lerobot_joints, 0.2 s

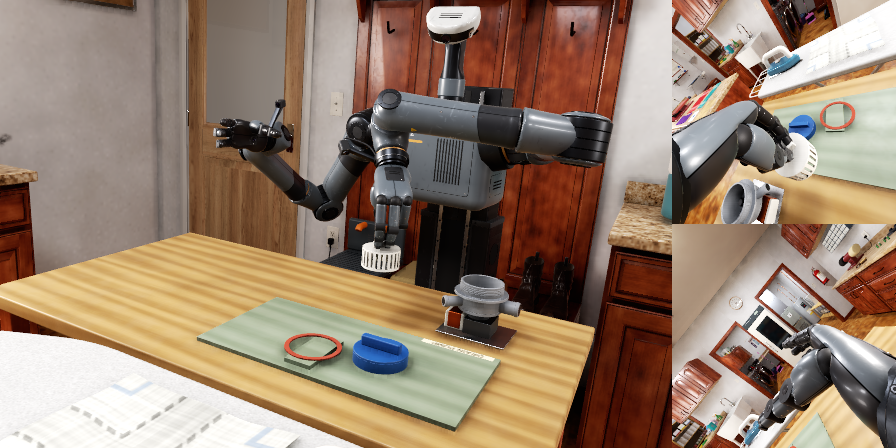R joints -13 30 28 131 -103 36 -120, 495 -260 337, 57 82 5, 81 -58 8, 96, tips 17 -13 122, 29 106 123, 6 107 125, -18 107 121. L joints 82 57 -65 108 -121 104 -77, 536 113 180, 4 0 -100, -76 -65 -2, 1, tips 17 -40 123, 25 -60 124, 6 -55 124, -13 -42 57. Torso joints 646. Base. Camera 1419 617 455, -80 -55 -24, -58 81 6
{"right_j1.pos": -12.6, "right_j2.pos": 30.4, "right_j3.pos": 27.7, "right_j4.pos": 130.8, "right_j5.pos": -103.4, "right_j6.pos": 35.5, "right_j7.pos": -119.8, "right_grip.pos": 100, "right_thumb_x.pos": 16.9, "right_thumb_y.pos": -12.7, "right_thumb_z.pos": 121.9, "right_index_x.pos": 29.1, "right_index_y.pos": 106.0, "right_index_z.pos": 123.5, "right_middle_x.pos": 5.6, "right_middle_y.pos": 107.0, "right_middle_z.pos": 124.6, "right_ring_x.pos": -18.0, "right_ring_y.pos": 106.8, "right_ring_z.pos": 121.1, "left_j1.pos": 81.7, "left_j2.pos": 57.2, "left_j3.pos": -65.3, "left_j4.pos": 108.0, "left_j5.pos": -121.3, "left_j6.pos": 103.9, "left_j7.pos": -77.0, "left_grip.pos": 1, "left_thumb_x.pos": 16.9, "left_thumb_y.pos": -40.4, "left_thumb_z.pos": 122.8, "left_index_x.pos": 24.7, "left_index_y.pos": -59.9, "left_index_z.pos": 124.3, "left_middle_x.pos": 5.6, "left_middle_y.pos": -54.8, "left_middle_z.pos": 124.3, "left_ring_x.pos": -13.5, "left_ring_y.pos": -42.1, "left_ring_z.pos": 56.6, "t1.pos": 646.2, "forward.pos": 0.0, "left.pos": 0.0, "turn_left.pos": 0.0}

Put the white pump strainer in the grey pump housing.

{"right_j1.pos": -12.5, "right_j2.pos": 30.6, "right_j3.pos": 27.9, "right_j4.pos": 130.8, "right_j5.pos": -103.6, "right_j6.pos": 35.7, "right_j7.pos": -119.3, "right_grip.pos": 100, "right_thumb_x.pos": 16.8, "right_thumb_y.pos": -12.7, "right_thumb_z.pos": 121.9, "right_index_x.pos": 29.1, "right_index_y.pos": 105.9, "right_index_z.pos": 123.5, "right_middle_x.pos": 5.6, "right_middle_y.pos": 107.0, "right_middle_z.pos": 124.6, "right_ring_x.pos": -18.0, "right_ring_y.pos": 106.8, "right_ring_z.pos": 121.1, "left_j1.pos": 87.6, "left_j2.pos": 65.6, "left_j3.pos": -72.1, "left_j4.pos": 113.9, "left_j5.pos": -113.3, "left_j6.pos": 104.6, "left_j7.pos": -68.0, "left_grip.pos": 0, "left_thumb_x.pos": 19.1, "left_thumb_y.pos": -60.5, "left_thumb_z.pos": 113.9, "left_index_x.pos": 23.7, "left_index_y.pos": -50.5, "left_index_z.pos": 121.2, "left_middle_x.pos": 5.6, "left_middle_y.pos": -43.7, "left_middle_z.pos": 118.4, "left_ring_x.pos": -13.3, "left_ring_y.pos": -41.3, "left_ring_z.pos": 57.1, "t1.pos": 644.9, "forward.pos": 0.0, "left.pos": 0.0, "turn_left.pos": 0.0}
